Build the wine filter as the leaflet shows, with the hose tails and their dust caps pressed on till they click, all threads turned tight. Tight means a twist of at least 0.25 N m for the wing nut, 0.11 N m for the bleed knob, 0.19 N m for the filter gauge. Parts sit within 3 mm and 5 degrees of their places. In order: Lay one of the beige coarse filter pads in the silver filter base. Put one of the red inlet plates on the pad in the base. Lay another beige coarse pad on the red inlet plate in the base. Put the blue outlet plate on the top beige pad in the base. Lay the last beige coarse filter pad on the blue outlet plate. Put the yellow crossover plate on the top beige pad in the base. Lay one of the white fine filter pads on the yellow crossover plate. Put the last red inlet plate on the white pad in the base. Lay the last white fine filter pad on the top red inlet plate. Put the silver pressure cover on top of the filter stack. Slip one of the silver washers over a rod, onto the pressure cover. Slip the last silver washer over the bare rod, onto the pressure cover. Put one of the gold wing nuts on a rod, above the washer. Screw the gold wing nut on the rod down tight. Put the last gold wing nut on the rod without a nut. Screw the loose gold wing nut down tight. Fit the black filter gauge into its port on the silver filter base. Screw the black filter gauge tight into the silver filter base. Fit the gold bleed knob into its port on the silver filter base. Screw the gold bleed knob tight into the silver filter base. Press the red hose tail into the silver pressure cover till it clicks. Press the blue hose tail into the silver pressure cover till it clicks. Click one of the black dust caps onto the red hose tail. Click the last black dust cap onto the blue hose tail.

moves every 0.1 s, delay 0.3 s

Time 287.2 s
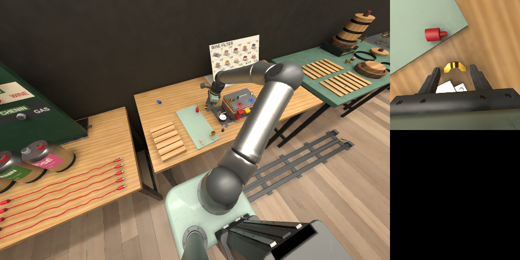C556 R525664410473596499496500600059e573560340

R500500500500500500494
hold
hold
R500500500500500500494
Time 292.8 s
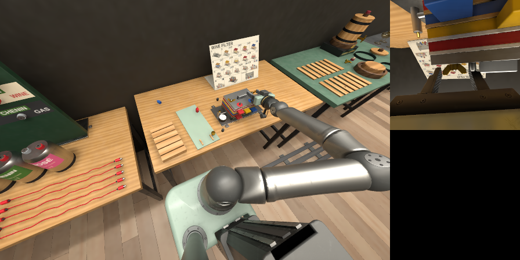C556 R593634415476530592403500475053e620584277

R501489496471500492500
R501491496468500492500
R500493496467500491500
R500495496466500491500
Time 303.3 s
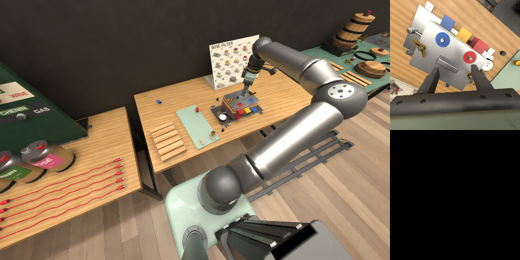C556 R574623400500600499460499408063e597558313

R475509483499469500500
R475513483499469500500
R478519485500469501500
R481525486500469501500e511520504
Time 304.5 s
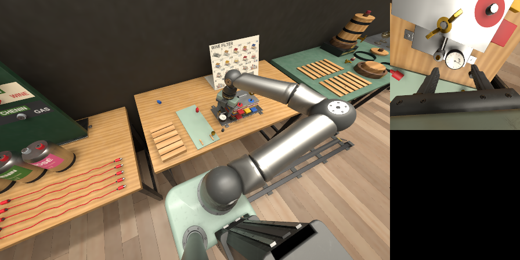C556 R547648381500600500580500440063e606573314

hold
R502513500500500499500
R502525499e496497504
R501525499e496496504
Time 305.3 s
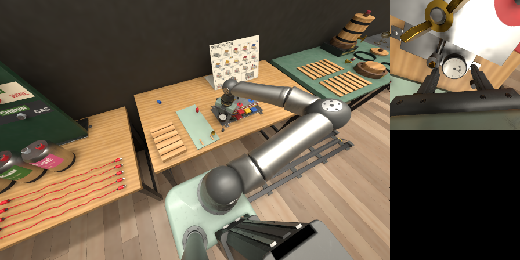C556 R547658380501600500581499442063e605574316

R500502500
hold
R499500500500499500475
hold
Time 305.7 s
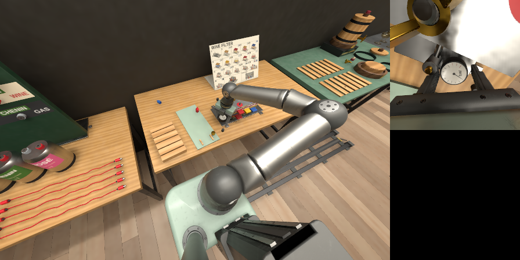C556 R547662380501600500581499442063e605576317

hold
hold
hold
hold
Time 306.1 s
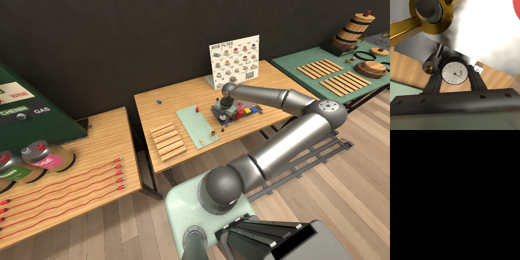C556 R547663380501600500582499442049e605576318

R500474500500501500500
R500447501
R500438500500501500500
R499440502500502500500e493475487
R499440503500503500500e491478490
R498440504500503500500e489477492
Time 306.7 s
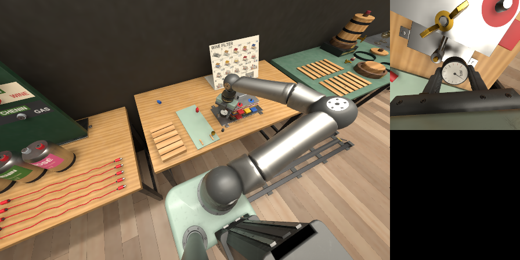C556 R547648381501600500581500442049e604570315

R497440505500503500500e487477495
R497444506499503500500e485479498
R495465511499504500500e486487506
R492491515500505500500
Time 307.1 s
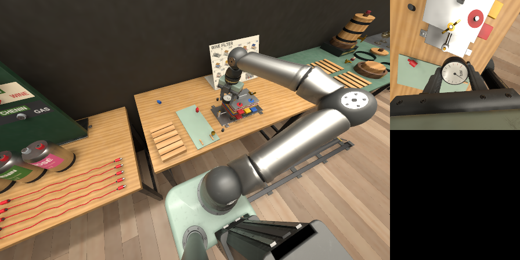C556 R546621382500600500579500438049e600559309

R494523513500504500500
R497549508500503500500
R498559505500503500500
R498557504501503500500e508523514
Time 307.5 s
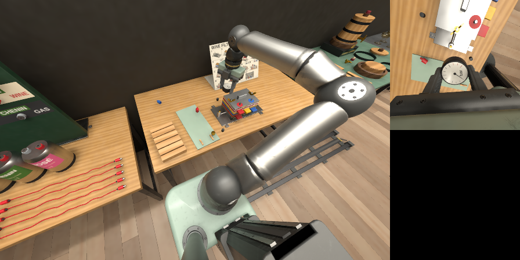C556 R544608386500600499575499434049e594553311

R498546502501502500500
R499534501500501500500
R500524501500501500500
R500518501
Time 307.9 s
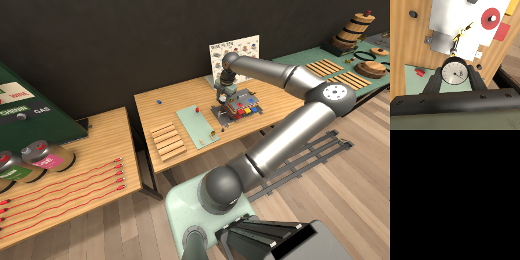C556 R542635389500600499571499430049e597561318

R500515500
R500513500500501500500
R500508501
hold
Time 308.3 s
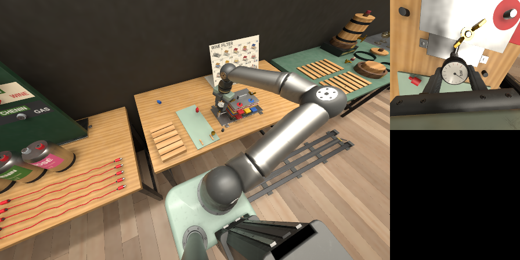C556 R542645390500600499571500429049e598566321

hold
hold
R500502500499500501500
R499504499498500502500
R499506500499500502500
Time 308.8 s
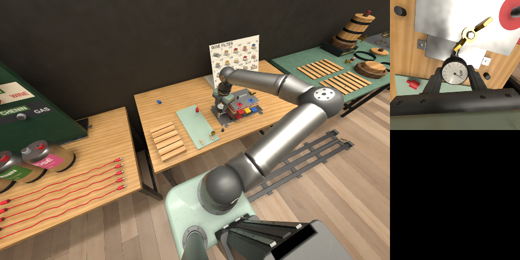C556 R542648390500600499570500429049e598568322

R500505500
R500503500
hold
hold
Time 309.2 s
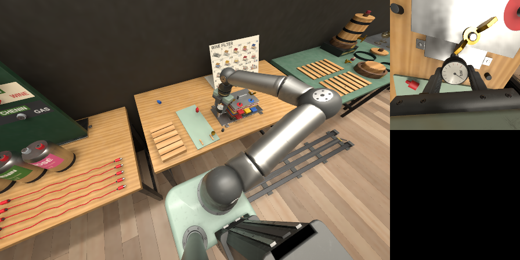C556 R542650390498600498570500429049e599570323

R499501501500523500500
R499501502500546500500
R499501502500554500500
R500501502500555500500
R500501502500554500500
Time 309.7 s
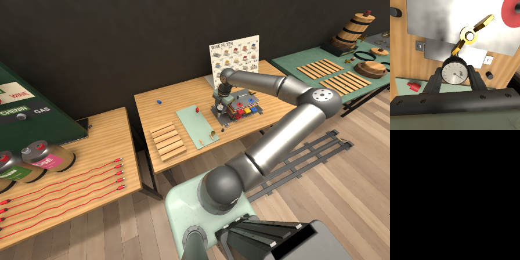C556 R542650390498600498559500419049e598569323

R501501502500554500500e488483499
R501501502500554500500
R502501501500554500500
R502501501500555500500
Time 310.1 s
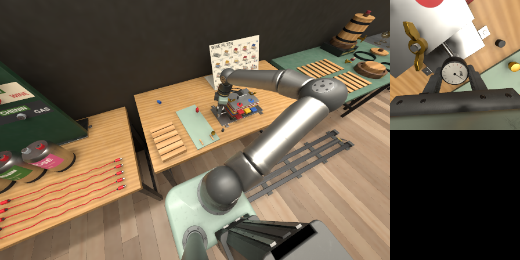C556 R541650391497600501480500402049e593560322

R502501500500555500500
R502501500500554500500
R503501499499554500500
R502501499499554500500
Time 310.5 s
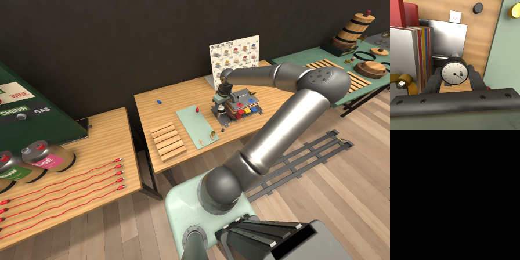C556 R542651392498600503414500449049e586552321

R502501498500554500500
R502501498500554500500
R502501497500555500500e485492502
R501501497500555500500e494497501
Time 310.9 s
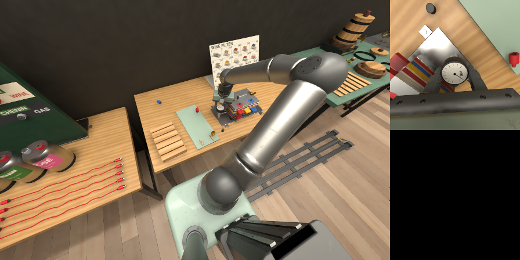C556 R543651392501600503405500530049e577544322

R501501497500554500500e497500501
R500501497500554501500e501501501
R500501497500550501500e503502501
R499501498500531500500
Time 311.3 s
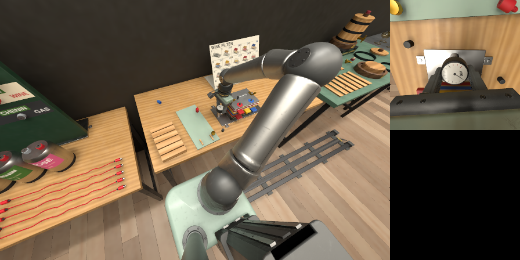C556 R544651391503600502459500591049e570540322

R499501499500511500500
hold
hold
R499501499500518500500
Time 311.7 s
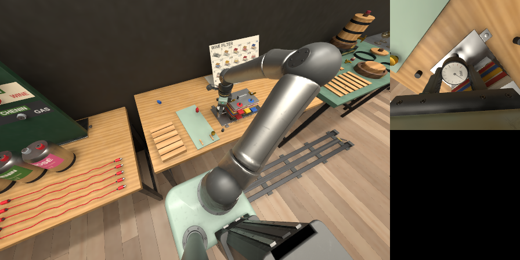C556 R544651390503600499523500597049e570540322

R499501498500538500500
R498501498500544500500
R498501498500542500500
R499501499500526500500
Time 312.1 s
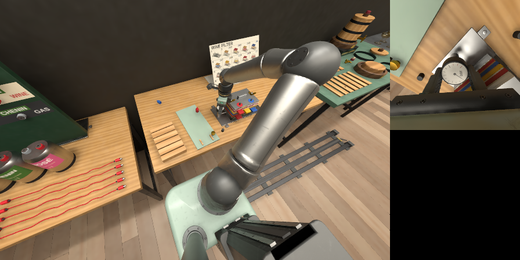C556 R544651390503600499538500592049e569539322

hold
R500501500500501500500
hold
R500501500500499500510
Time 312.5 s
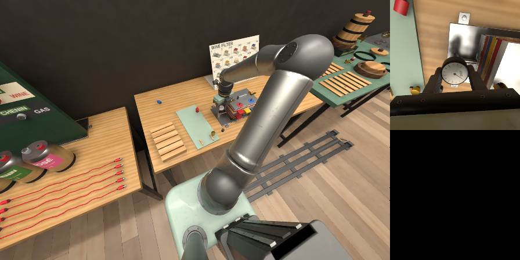C556 R544651390502600498582500557049e563537323

hold
hold
R500500500500500500500
R500500500500496500500
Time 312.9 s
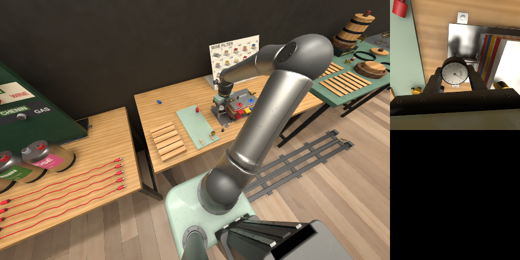C556 R544651390502600498583500556049e563537323

R500500501500477500500
R501500502500456500500
R502500502500447500500
R501500502500446500500
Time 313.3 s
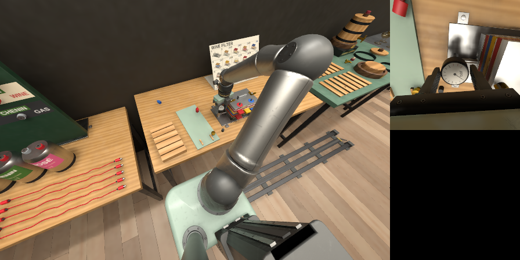C556 R544651390502600498581500559059e564537323

R501500503500446500500
R500501503500446500500
R499501502500446500500
R499500502500446500500
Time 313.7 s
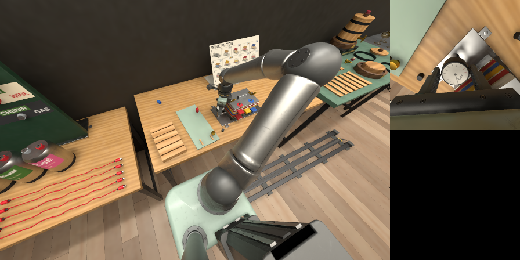C556 R544651390503600500519500598059e572541322

R499500502500446500500
R498500502500446500500
R497500501500446500500
R498500501500446500500
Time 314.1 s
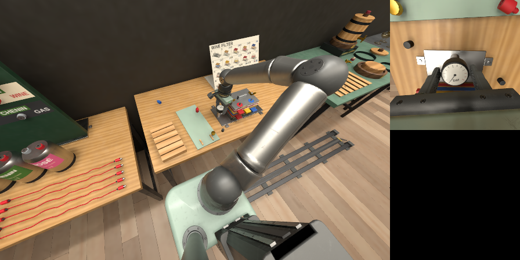C556 R544651391502600502440500580059e581547322

R498501500500446500500
R497501500500446500500
R497500499500445500500
R498500499500446500500
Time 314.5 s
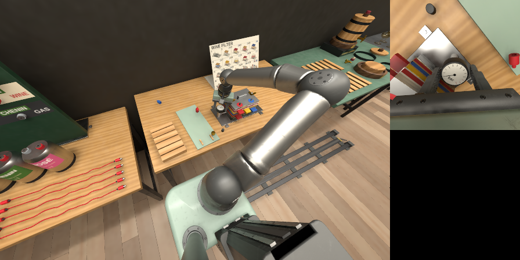C556 R543651392500600503400500509059e589555322

R499500498500446500500
R498500498500446500500e512522502
R499500498500446500500
R500501497500446500500
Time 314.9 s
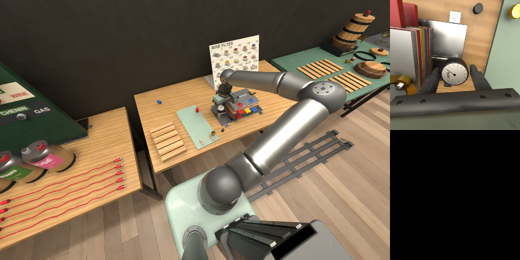C556 R542651392498600502426500432059e596564322

R500500497501446500500
R500500497500446500500e503509502
R501500498500445499500e500502502
R501501499500445500500e500502501
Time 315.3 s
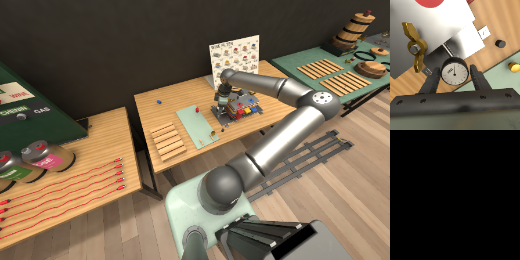C556 R542651391497600500501500400059e600573323

R502501498500446500500e498497500
R502500499500446500500
R502499499500446500500e499497500
R503500500500446500500
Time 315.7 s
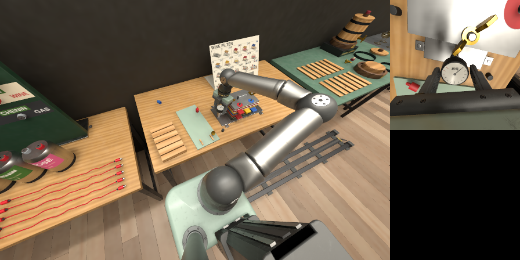C556 R542651390498600498575500434059e601576324

R502500500500446500500
R503500501500449500500
R502500501500469500500
R500500500500490500492
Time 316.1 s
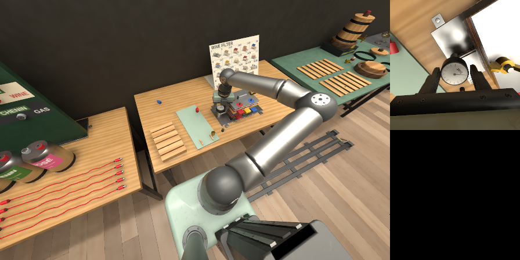C556 R543651389501600497599500512059e601575324

hold
R500500500500500500492
hold
R500500499500504500500
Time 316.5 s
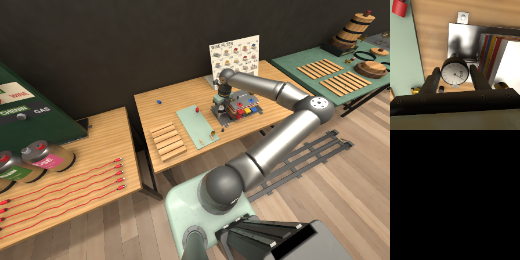C556 R544651390502600497582500557059e602579324

R499500499500523500500
R498500499500544500492
R497500499500553500500
R497500500500554500500
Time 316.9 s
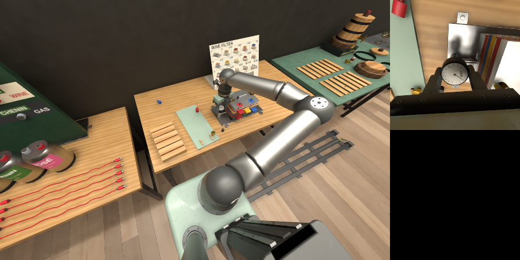C556 R544651390502600498584500555049e602578324

R497500500500554500500
R498500501500554500500
R498500501500555500500
R498500501500555500500
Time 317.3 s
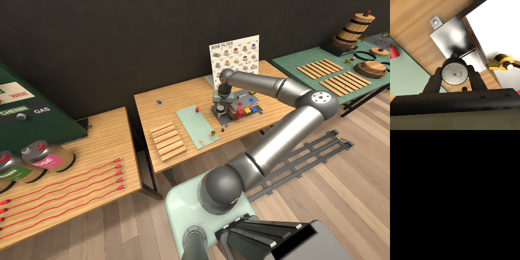C556 R543651389500600497599500484049e599572323

R499500502500554500500
R499500502500554500500
R500500502500554500500
R500500502500554500500
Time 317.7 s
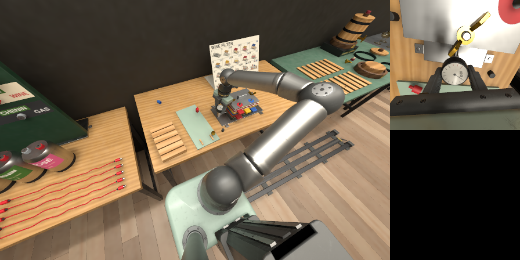C556 R542651390498600498554500416049e595564323

R501500502500554500500
R501500502500555500500
R502500501500555499500
R502500501500554499500
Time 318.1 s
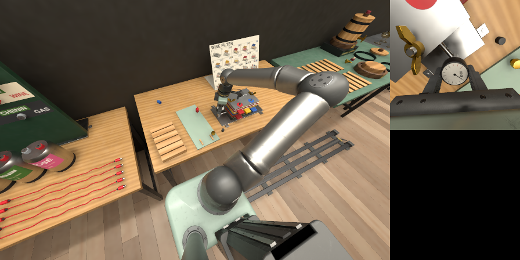C556 R542651391497600501474500404049e589555322

R502500500500554499500
R502500500500554500500
R502500499500554500500
R502500499499554500500
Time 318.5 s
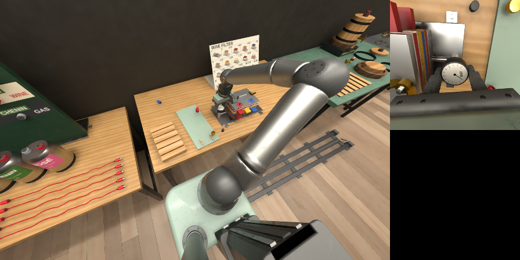C556 R542651392498600503415500447049e580547322

R502500498499554500500e490494502
R502500498500554500500e498499501
R502500497500554500500e500501501
R501500497500554500500e500501501
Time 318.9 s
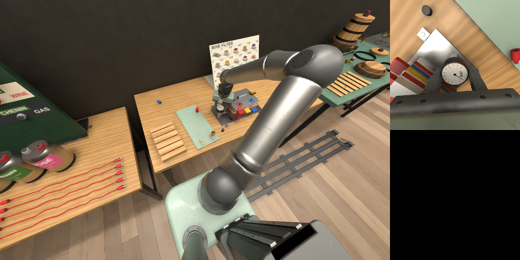C556 R543651392501600503407500537049e571540322

R500500497500555500500e502502501
R500500497500555500500e501502501
R499500497500554500500e499501501
R499500497500554500500
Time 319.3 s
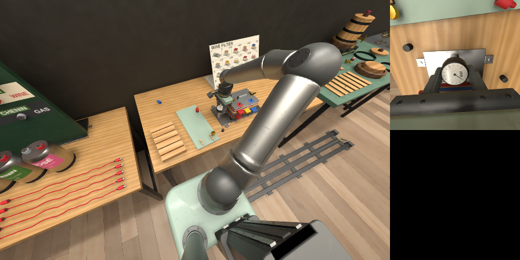C556 R544651391503600501464500593049e570540322

R498500497500555500500
R498500498500551500500
R499500499500531500500
hold
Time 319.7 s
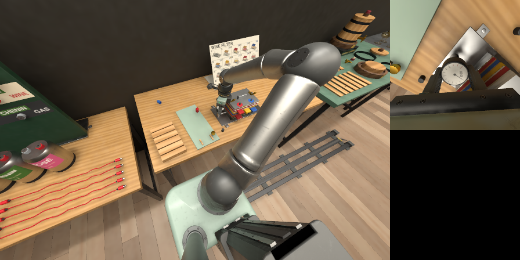C556 R544651390503600499546500589049e569540322

hold
hold
R500500500500500500510
hold
